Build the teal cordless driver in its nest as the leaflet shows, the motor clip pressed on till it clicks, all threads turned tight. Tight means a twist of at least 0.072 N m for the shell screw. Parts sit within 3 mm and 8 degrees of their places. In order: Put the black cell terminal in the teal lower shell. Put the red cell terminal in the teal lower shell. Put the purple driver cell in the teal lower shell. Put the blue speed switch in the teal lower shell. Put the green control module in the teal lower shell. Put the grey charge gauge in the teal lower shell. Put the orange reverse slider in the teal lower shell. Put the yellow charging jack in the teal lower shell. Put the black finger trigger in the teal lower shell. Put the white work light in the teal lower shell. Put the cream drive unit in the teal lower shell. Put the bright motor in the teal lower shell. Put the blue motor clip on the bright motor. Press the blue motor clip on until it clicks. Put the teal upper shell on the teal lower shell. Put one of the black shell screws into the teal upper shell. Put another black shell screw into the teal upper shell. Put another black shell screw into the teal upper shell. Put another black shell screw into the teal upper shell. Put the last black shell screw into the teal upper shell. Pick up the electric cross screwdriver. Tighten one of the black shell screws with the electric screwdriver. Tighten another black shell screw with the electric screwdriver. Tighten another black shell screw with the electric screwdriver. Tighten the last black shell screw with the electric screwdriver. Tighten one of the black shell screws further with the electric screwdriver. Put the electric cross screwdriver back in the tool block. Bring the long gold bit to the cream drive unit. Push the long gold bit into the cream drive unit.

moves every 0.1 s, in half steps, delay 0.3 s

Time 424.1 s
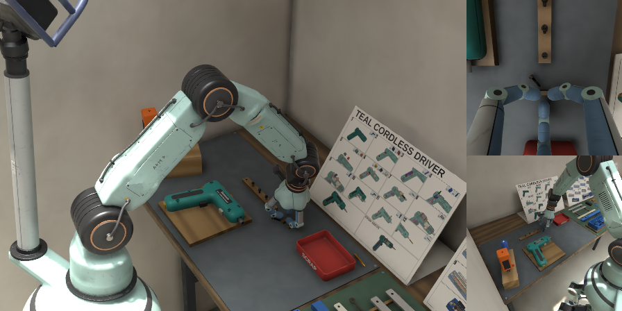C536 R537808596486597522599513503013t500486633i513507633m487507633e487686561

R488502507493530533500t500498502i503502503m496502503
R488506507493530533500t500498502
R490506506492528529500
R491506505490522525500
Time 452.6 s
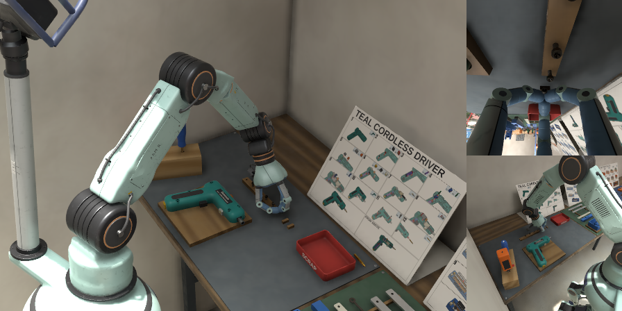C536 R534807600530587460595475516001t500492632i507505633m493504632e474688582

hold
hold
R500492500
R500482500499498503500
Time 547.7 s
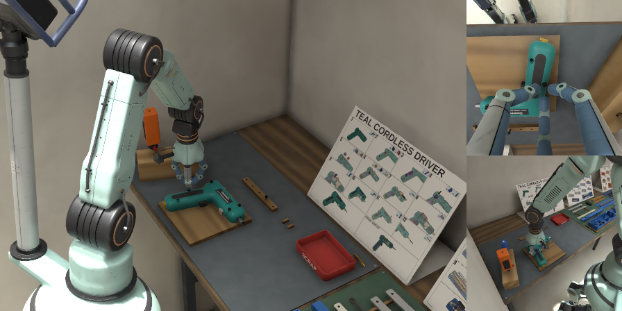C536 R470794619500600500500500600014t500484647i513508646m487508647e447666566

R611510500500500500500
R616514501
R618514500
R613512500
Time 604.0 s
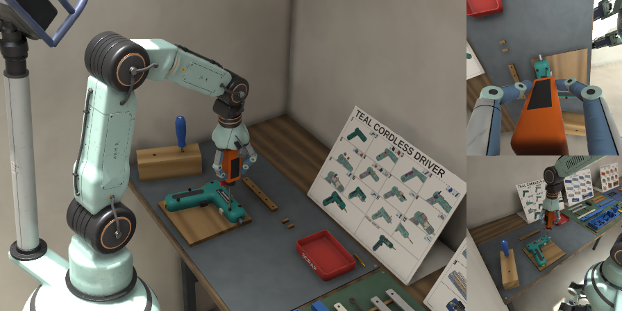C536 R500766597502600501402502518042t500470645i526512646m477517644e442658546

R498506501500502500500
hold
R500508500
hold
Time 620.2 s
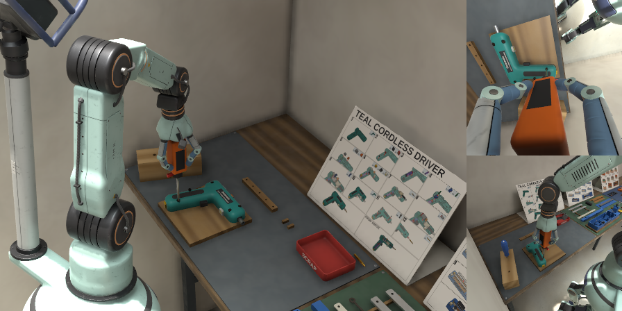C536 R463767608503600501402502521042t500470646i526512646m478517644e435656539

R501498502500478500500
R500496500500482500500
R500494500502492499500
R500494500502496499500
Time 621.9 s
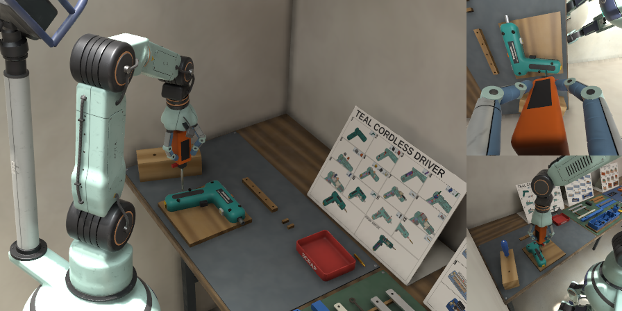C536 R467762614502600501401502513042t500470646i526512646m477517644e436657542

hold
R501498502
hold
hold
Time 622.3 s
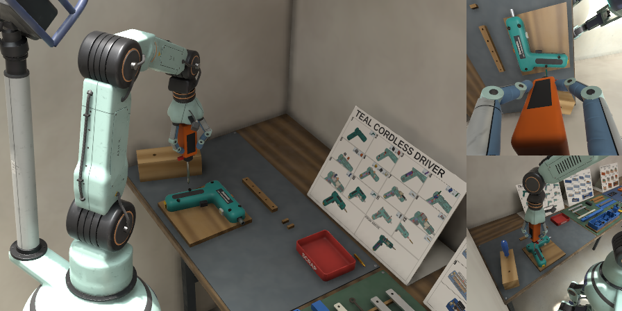C536 R470762620503600501402502517042t500470646i526512646m477517644e439658548

R501502497
R502508495
R503512492
R502514493498500501500
R500510496
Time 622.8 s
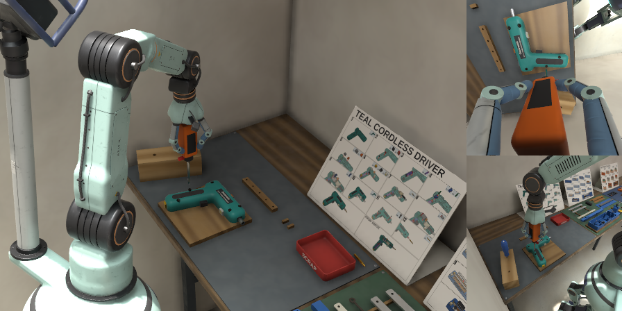C536 R470762620503600501402502517042t500470646i526512646m477517644e439658548

R500506500
R500502500
hold
hold
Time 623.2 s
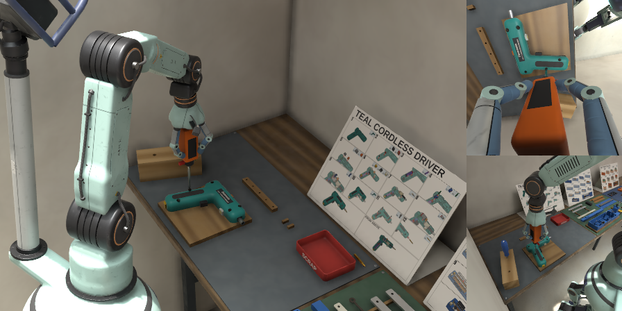C536 R471765618502600500402502517042t500470646i526512646m477517644e439658549

hold
R500502500
R500506500
R500508500500502500500i467481479m529479482
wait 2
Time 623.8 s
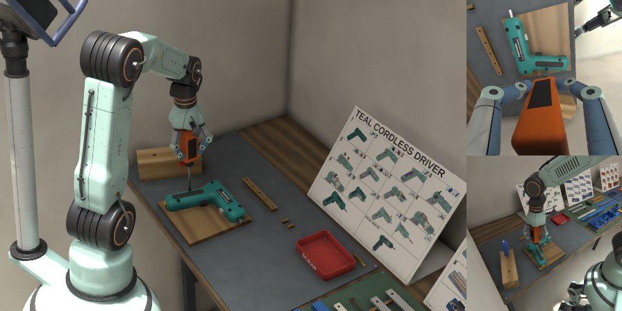C536 R471766618502600501402502517042t500470646i526512646m477517644e439658549

R500508500
hold
hold
hold
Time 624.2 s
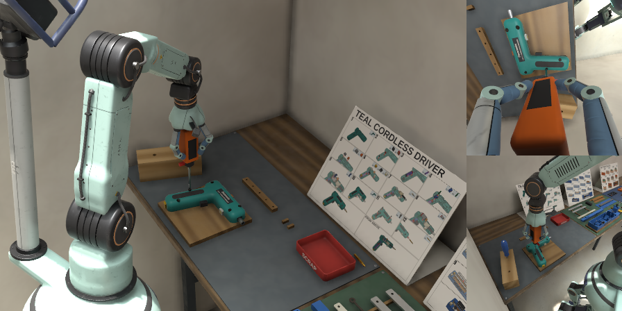C536 R471766618503600501402502518042t500470646i526512646m477517644e439658549

hold
hold
R500506500500502500500
R500508500
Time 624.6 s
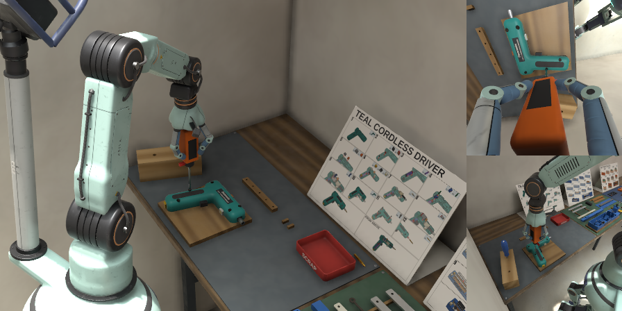C536 R471766618503600501402502518042t500470646i526512646m477517644e439659549

hold
hold
hold
hold
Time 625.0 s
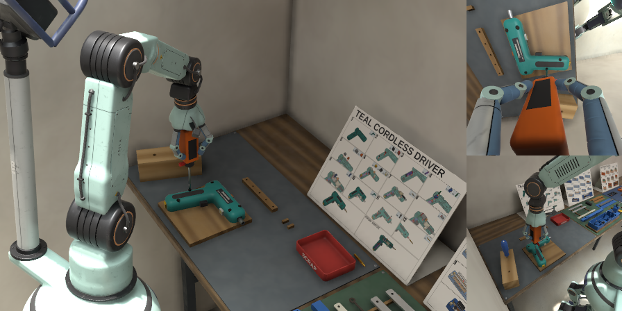C536 R471766618503600501402502519042t500470646i526512646m477517644e439659549

hold
hold
hold
R500508500500502500500
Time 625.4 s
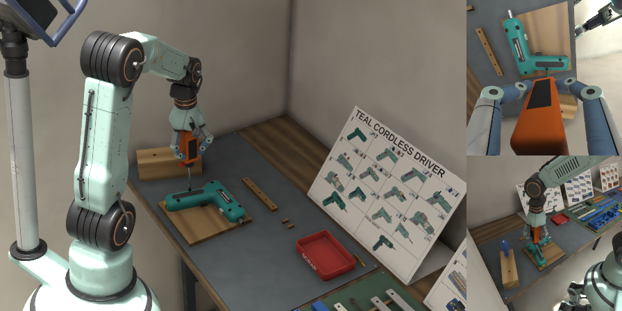C536 R471766618503600501402502519042t500470646i526512646m477517644e439659549

hold
hold
hold
hold
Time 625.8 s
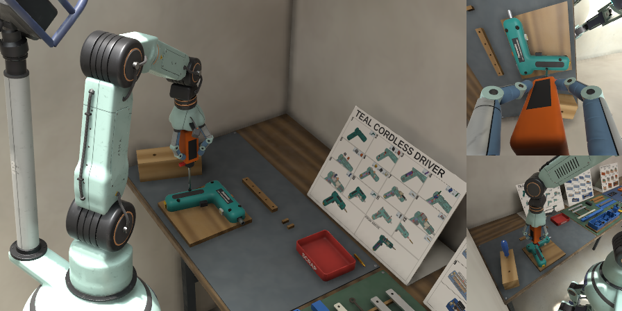C536 R471766618503600501402502519042t500470646i526512646m477517644e439659549

hold
hold
R500508500
R500508500500502500500
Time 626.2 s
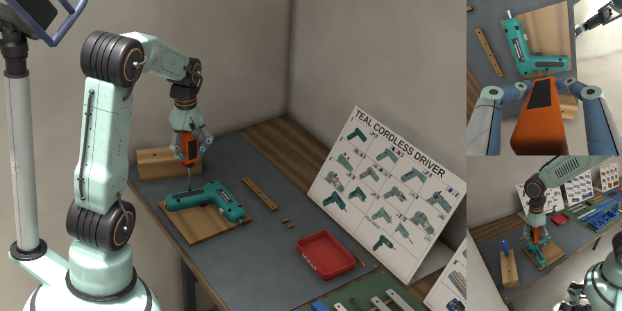C536 R471767618503600501402502520042t500470646i526512646m477517644e439659549

hold
hold
hold
hold
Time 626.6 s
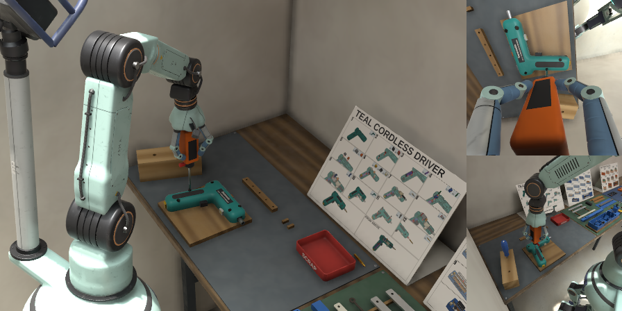C536 R471767618503600501402502520042t500470646i526512646m477517644e439659549

hold
hold
hold
R498508501
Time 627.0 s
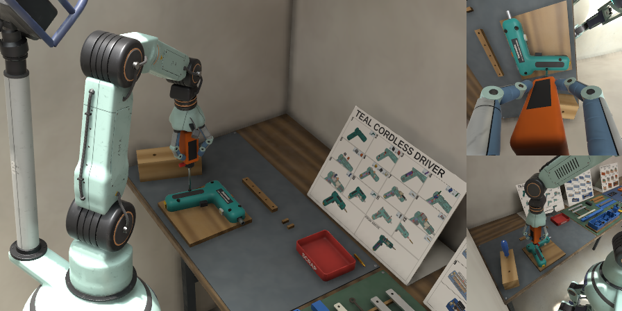C536 R471767618503600501402502520042t500470646i526512646m477517644e439659549

R498508501500502500500
hold
hold
hold
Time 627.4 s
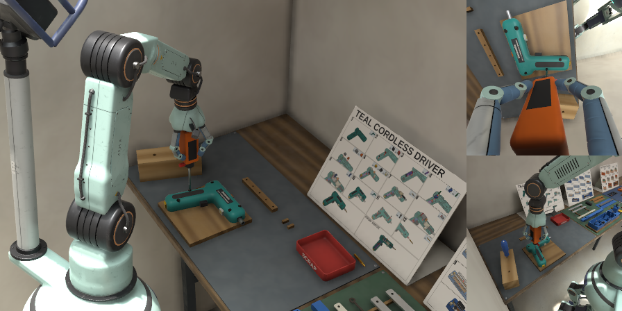C536 R471767618503600501402502520042t500470646i526512646m477517644e439659549

hold
hold
R500508500
hold
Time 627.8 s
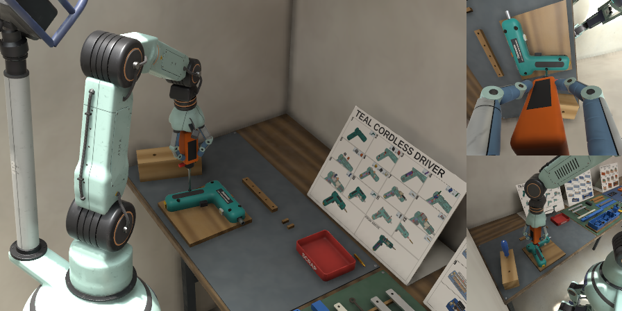C536 R471767618503600501402502521042t500470646i526512646m477517644e439659549

R500508500498502501500
hold
hold
Ri466482479m528478482
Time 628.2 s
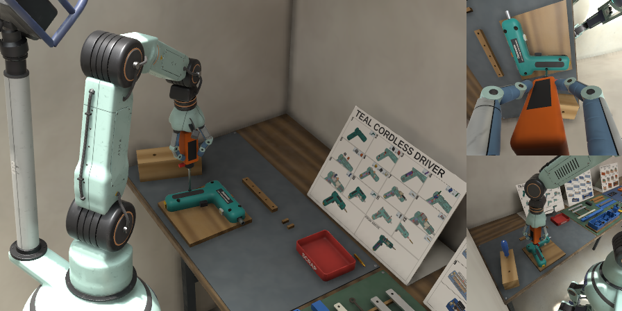C536 R471767618503600501402502521042t500470646i526512646m477517644e440659549

hold
R500498500
Ri464484479m525476483
hold
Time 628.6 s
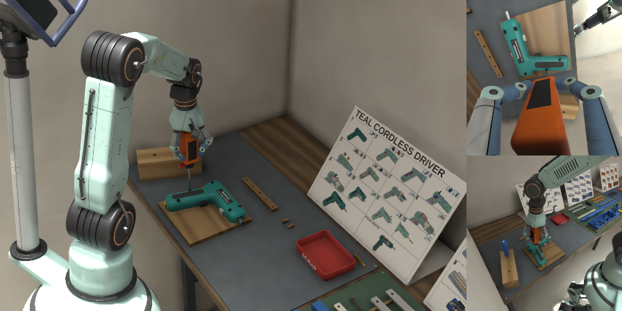C536 R471767618503600500402502522042t500470646i527511646m479518644e440659550

Ri461487478m522474484
hold
hold
R501500502500488500500m523474483
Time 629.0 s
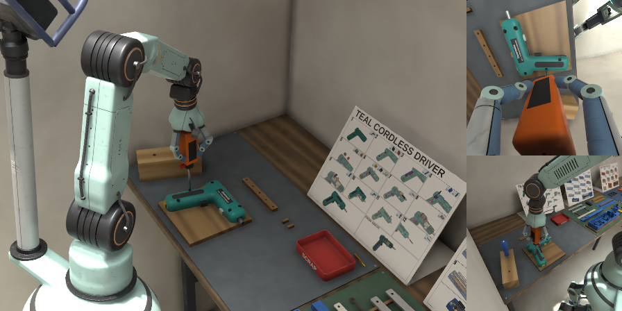C536 R471767619503600500402502521042t500471645i529509646m481519644e440659550

R501500502500474500500
R501500502500470500500
R500500500500472500500m527476481
R500500500499482498500i468481480
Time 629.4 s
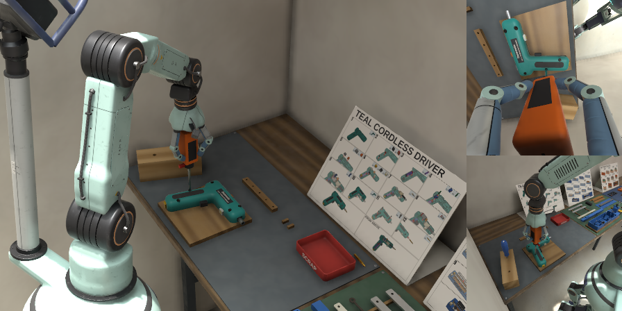C536 R471767618502600500402502517042t500471646i527512646m479518645e440659550

Ri470480480m531479480
hold
Ri470480480m532480480
hold
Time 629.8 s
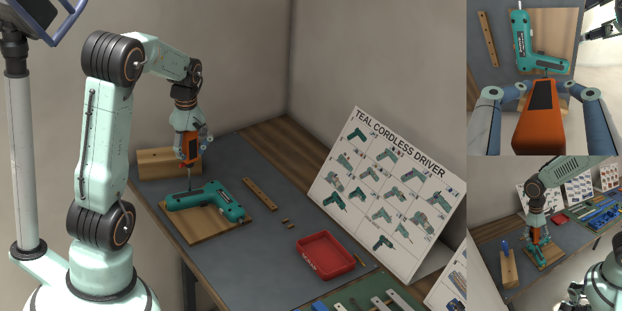C536 R471767619502600501400502498042t500470646i522515646m474515645e440659550

hold
hold
R502498499500502500500i470479480m533480480
R502496499500500500500
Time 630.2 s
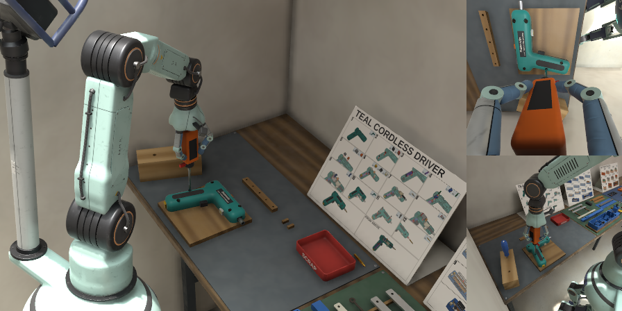C536 R471767619502600501400502498042t500470646i523514646m474515645e440659550

R500494500500498500500
R500492500
R500492500499498498500
hold
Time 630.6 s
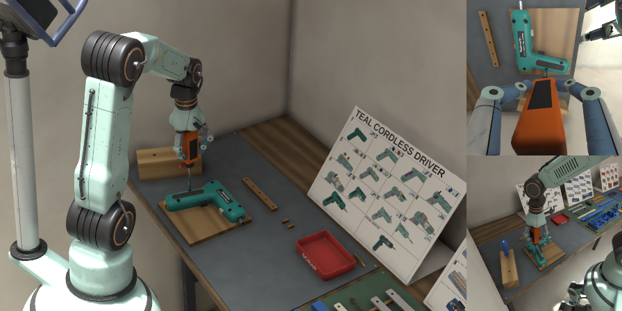C536 R471767619502600501400502498042t500470646i524514646m475516645e440659550

hold
hold
R497492497500502500500i469479480m532480480
R492486490500504500500
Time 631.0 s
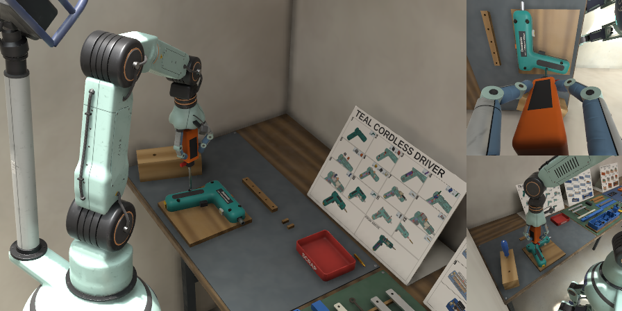C536 R471766619503600501400503497042t500470646i524513646m476516645e439659549

R483482477501512502500
R475482467501520502500
R471486464500522500500t500528487i467479478m530479480
R475492467500522500500
R480496476501516502500
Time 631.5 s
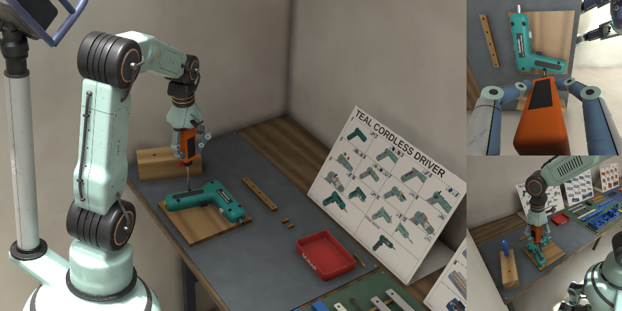C536 R469764616502600501400502501042t500470646i526512646m477517645e438658546

R488500485501508502500
R495500493500504500500
hold
hold
